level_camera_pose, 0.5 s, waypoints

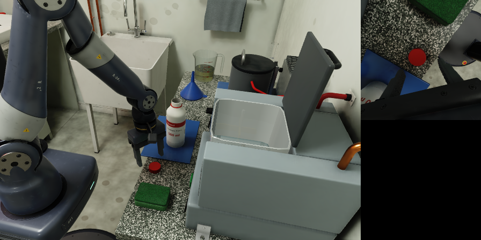R -80 602 594, 7 100 -6, -80 2 -60, 72. Camera 646, 2 60 80, 100 -3 0
R480651399507600494420502440072

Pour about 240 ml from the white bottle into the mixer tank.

R467646410531591473427505432110
